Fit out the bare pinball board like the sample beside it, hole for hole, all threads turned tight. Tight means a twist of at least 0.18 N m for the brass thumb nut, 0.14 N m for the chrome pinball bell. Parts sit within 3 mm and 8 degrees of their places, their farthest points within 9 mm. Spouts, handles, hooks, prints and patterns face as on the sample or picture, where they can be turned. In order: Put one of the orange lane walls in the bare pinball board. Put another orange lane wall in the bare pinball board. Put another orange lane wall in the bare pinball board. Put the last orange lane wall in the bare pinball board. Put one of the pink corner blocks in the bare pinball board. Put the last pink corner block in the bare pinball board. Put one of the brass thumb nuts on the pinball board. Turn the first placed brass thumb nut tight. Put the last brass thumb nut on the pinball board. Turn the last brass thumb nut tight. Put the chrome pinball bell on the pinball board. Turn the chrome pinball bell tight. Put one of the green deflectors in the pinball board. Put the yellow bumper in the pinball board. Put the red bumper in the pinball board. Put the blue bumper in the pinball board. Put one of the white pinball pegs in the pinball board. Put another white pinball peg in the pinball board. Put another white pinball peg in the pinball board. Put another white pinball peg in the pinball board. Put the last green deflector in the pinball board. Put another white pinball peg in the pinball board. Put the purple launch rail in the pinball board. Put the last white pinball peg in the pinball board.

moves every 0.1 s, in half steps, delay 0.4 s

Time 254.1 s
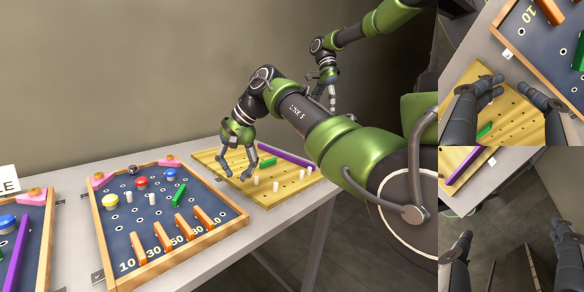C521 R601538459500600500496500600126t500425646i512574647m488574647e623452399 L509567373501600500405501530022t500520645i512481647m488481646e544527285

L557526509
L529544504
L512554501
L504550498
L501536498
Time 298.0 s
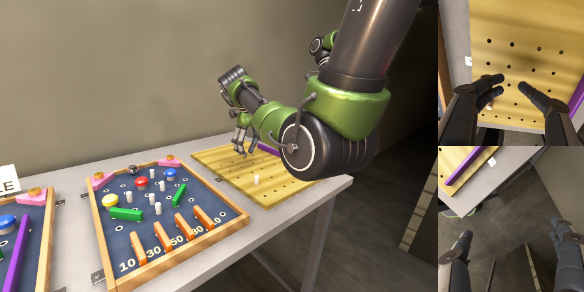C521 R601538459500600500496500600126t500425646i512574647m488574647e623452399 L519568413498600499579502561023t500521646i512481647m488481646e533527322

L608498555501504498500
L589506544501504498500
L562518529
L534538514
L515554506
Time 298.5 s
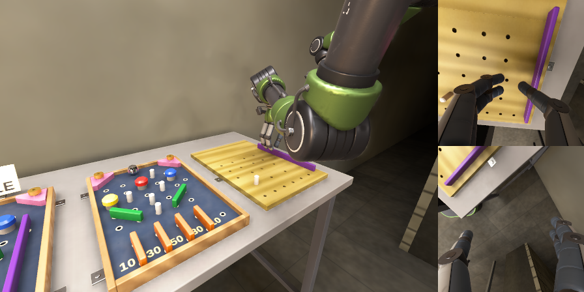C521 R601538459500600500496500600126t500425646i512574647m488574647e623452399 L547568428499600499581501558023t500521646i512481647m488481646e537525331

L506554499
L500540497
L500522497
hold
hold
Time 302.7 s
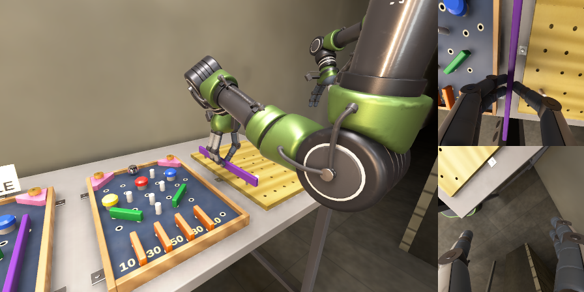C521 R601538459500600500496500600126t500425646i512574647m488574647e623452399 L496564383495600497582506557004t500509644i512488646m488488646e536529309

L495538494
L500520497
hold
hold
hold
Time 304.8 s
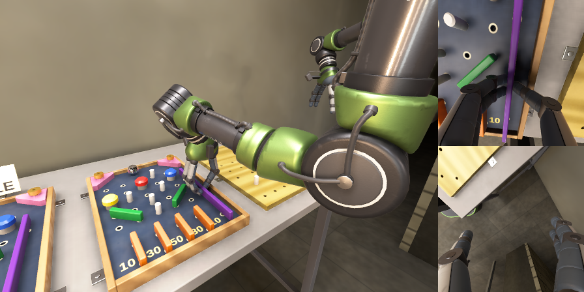C521 R601538459500600500496500600126t500425646i512574647m488574647e623452399 L483578373496600498582505557004t500509644i512488646m488488646e536529307

L501526498
L500500500
hold
hold
hold
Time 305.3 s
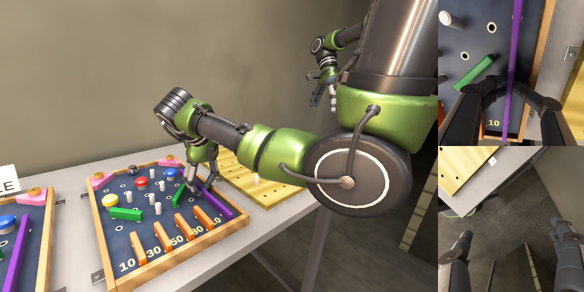C521 R601538458500600500496500600126t500425646i512574647m488574647e623453398 L483580373495600498582505557004t500509644i512488646m488488646e536529307

hold
hold
L501502498t500475486i500522490m500522490
L501504498t500473484i500524489m500524489
L500508500i500524488m500524488
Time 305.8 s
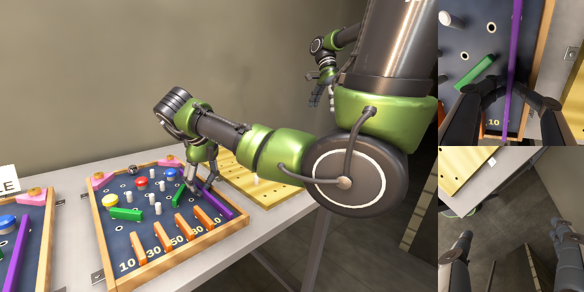C521 R601538459500600500496500600126t500425646i512574647m488574647e623453399 L483579373496600498582505557004t500509644i512488646m488488646e536529307

L500512500
L500516500
L501522498
L500526500
L500530500
L500534500
L501538498
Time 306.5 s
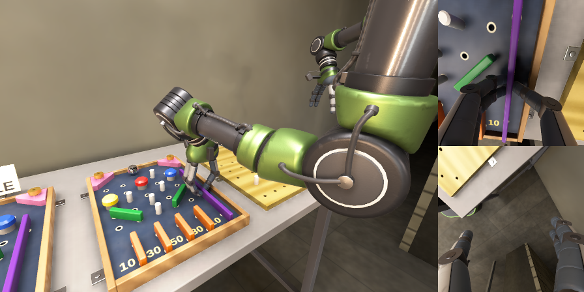C521 R601538459500600500496500600126t500425646i512574647m488574647e623453399 L483580373495600498582505557003t500508644i512488646m488488646e536529307

L500542497
L496502502500500500500
R494500501 L497500498500500497500
hold
hold
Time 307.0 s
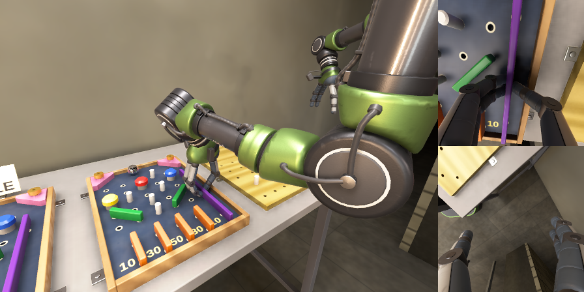C521 R602538458500600500496500600126t500425646i512574647m488574647e623453398 L483580373495600498582505557003t500507642i512487646m488487645e536529308

hold
hold
L500504500500500500500t500476486i500523490m500523490
L501502498t500488494i500512496m500512496
Lt500501500i500501500m500501500
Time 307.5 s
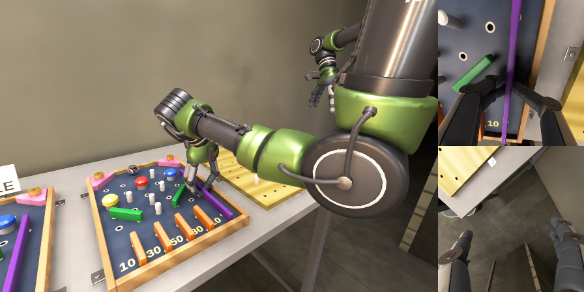C521 R601539459500600500496500600126t500425646i512574647m488574647e623453399 L483580373496600498582505557003t500507643i512487646m488487646e536529307

Lt500502500i500499500m500499500
Lt500503500i500497500m500497500
L501502498t500503500i500496500m500496500
hold
Lt500502500i500497500m500496500
Li500497500
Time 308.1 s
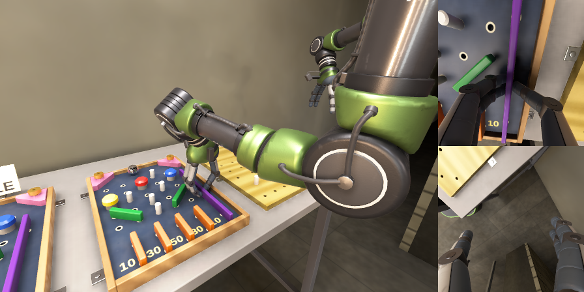C521 R601538459500600500496500600126t500425646i512574647m488574647e623452399 L483580373495600498582505557007t500510643i512486647m488486647e536529307

hold
Li500499500m500499500
L501500498
Lm500501500
hold
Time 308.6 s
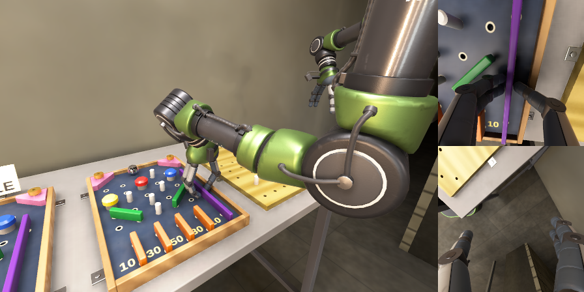C521 R601538459500600500496500600126t500425646i512574647m488574647e623452399 L483580373496600498582505557014t500513643i512481646m488481646e536529307

hold
L501498498t500500502i500504500m500504500
L501496498
L501494498i500505500m500504500
Lt500498501i500505500m500504500
Lt500497500i500505500m500504500
Lt500496500i500505500m500504500
Lt500500501i500501500m500500501
Lt500490495i500509496m500508497
Lt500479488i500517492m500517492
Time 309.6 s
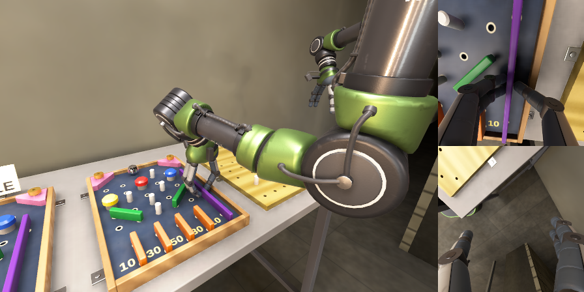C521 R601538459500600500496500600126t500425646i512574647m488574647e623452399 L483580373496600498582505557010t500513645i512486647m488485646e536529307

L503504500t500471481i500524487m500524487
L503506500t500473483m500523488
L501508498i500524488
L501512498
L501518498
L501522498
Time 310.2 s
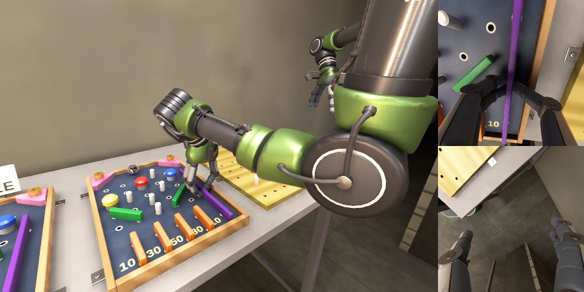C521 R601538459500600500496500600126t500425646i512574647m488574647e623452399 L483580373496600498582505557004t500509644i512488646m488488646e536529307

L501526498
L501530498
L501534498
L500540497
L497502500500500500500
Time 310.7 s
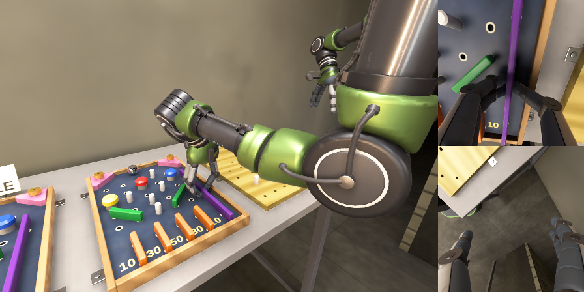C521 R601538458500600500496500600126t500425646i512574647m488574647e623452399 L483581373495600498582505557003t500508643i512488646m488488645e536529307

L498502499500500497500
hold
hold
hold
hold
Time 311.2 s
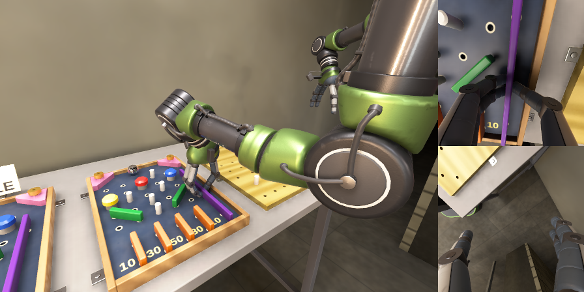C521 R602539458500600500496500600126t500425646i512574647m488574647e623453398 L483581373494600498582506557003t500508643i512488646m488487645e536529308

L500502500t500479489i500519492m500518493
R501500496 L500500500t500492497i500508498m500507498
Lt500501500i500499500m500499500
Lt500502500i500498500m500498500
Lt500503500i500497500m500497500
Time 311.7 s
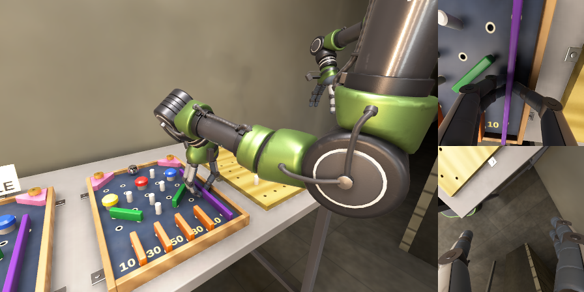C521 R601538459500600500496500600126t500425646i512574647m488574647e623452399 L483580373495600498582505557003t500508643i512488645m488488645e536529308

hold
Lt500502500i500498500m500498500
Lt500503500i500497500m500498500
L502494497
L502484497t500503500
L504460498t500503501
L512442501t500504501
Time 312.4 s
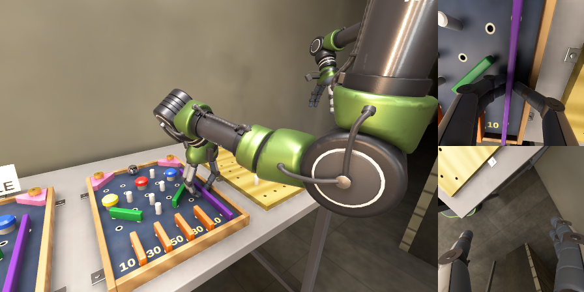C521 R601539459500600500496500600126t500425646i512574647m488574647e623452399 L483580373496600498582505557010t500511643i512485646m488484646e536529308

L531438508t500504502m500499501
L557448516500500497500t500504502i500499501
L585466526m500499501
L606482533502500497500m500499500
L620494538502500497500t500501500
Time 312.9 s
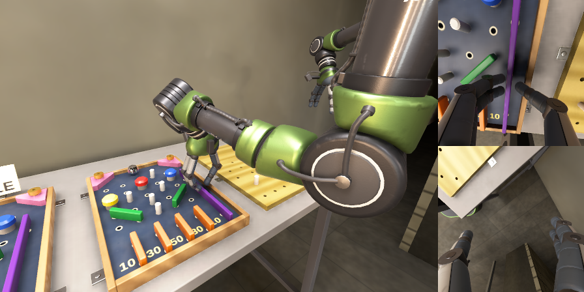C521 R601539459500600500496500600126t500425646i512574647m488574647e623452399 L484573373496600498582505557017t500516644i512482646m488483646e536529308

L624498539503500495500t500501500
L620500538
L608502535503500495500
L582512526
L554526517
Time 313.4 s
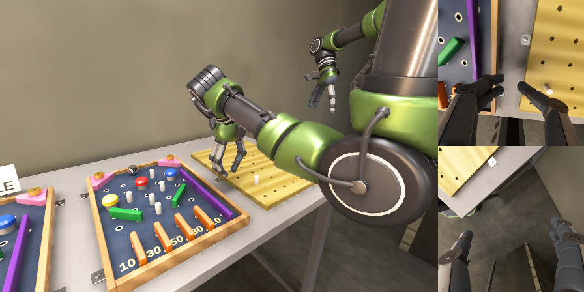C521 R601539459500600500496500600126t500425646i512574647m488574647e623452399 L504568380497600498582503557021t500519646i512481647m488481646e541529303

L527546507
L512558501501500498500
L504552498
L501534498
L501516498
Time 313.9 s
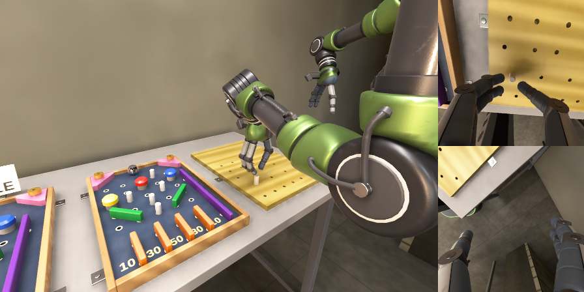C521 R601539459500600500496500600126t500425646i512574647m488574647e623452399 L523571387499600500582501557022t500520646i512481647m488481646e542529298

hold
hold
hold
L500498500t500496500i500505500m500504500
L500496500t500495500i500506500
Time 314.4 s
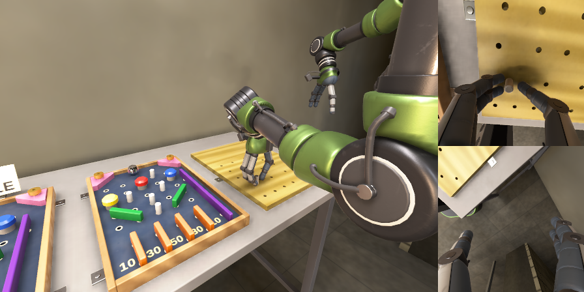C521 R601539459500600500496500600126t500425646i512574647m488574647e623452399 L524580387500600500582500557022t500520646i512481647m488481646e542529297

Lt500495500m500504500
Lt500495500i500506500m500505500
Lt500495500i500506500m500505500
Lt500495500i500506500
Lt500495500i500506500m500505500
L501498498t500499499i500502499m500501500
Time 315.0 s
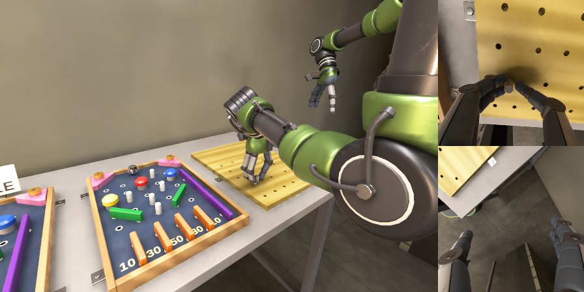C521 R601539459500600500496500600126t500425646i512574647m488574647e623452399 L524579388500600500582500557013t500515646i512486647m488485646e542529297

L501492498t500496498i500503498m500503499
L501482498t500493496i500505497m500505497
L500458497t500491496i500506497m500507497
L494438498
L475428497
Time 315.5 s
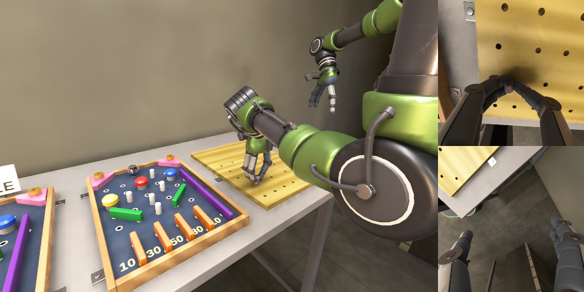C521 R601539459500600500496500600126t500425646i512574647m488574647e623452399 L524579388500600500582500557005t500512646i512492647m488488647e542529297

L452432498m500507497
L419452497i500504499
L395472497499500502500m500508497
L376490495500500503500
L370496494
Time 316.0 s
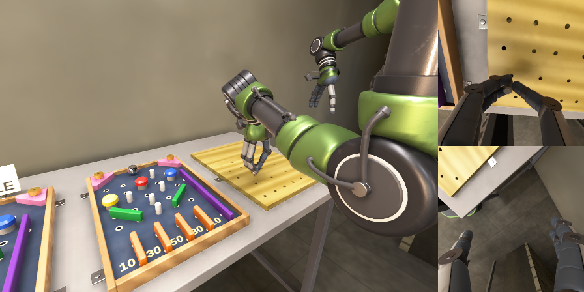C521 R601539459500600500496500600126t500425646i512574647m488574647e623452399 L522569387500600500582500557002t500510644i512493646m488488646e542529299

L367498494502500504500
L370498494501500506500
L370498494
L370498494501500506500
L369498495501500506500
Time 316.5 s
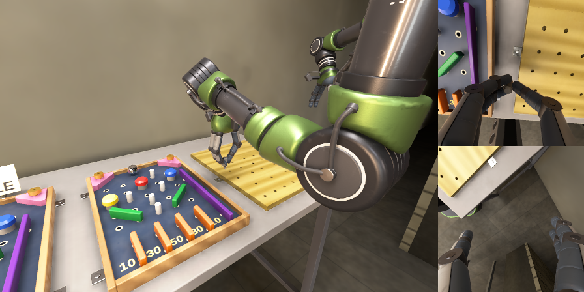C521 R601539459500600500496500600126t500425646i512574647m488574647e623452399 L497564387499600501582500557002t500510645i512493646m488489646e536529309

L369498495500500507500
L369496495
L371496495499500504500
L371496495498500503500
L371498495
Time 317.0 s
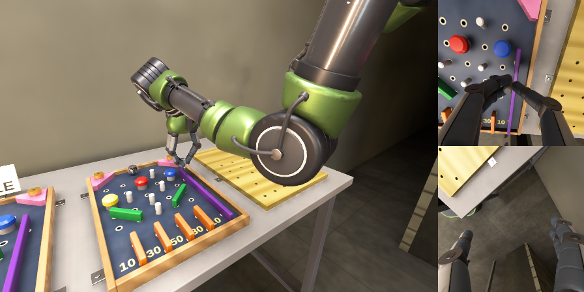C521 R601539459500600500496500600126t500425646i512574647m488574647e623452399 L470564386497600502582502557002t500510645i512493646m488489646e522526320

L379506495497500500500
L393518495496500499500
L425536496497500498500
L455550498
L482548497
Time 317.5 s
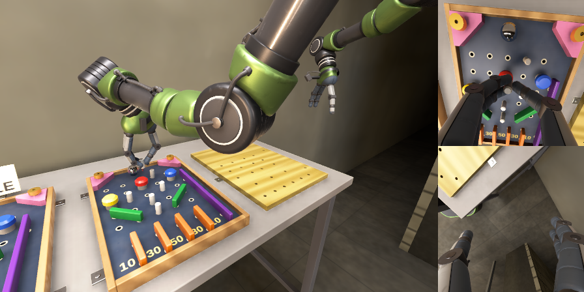C521 R601539459500600500496500600126t500425646i512574647m488574647e623452399 L437564385495600500582504557002t500510644i512493646m488489646e501518329

L495532497499500502500
L502514497
L503504500t500496499i500501499m500506497
hold
L501498498
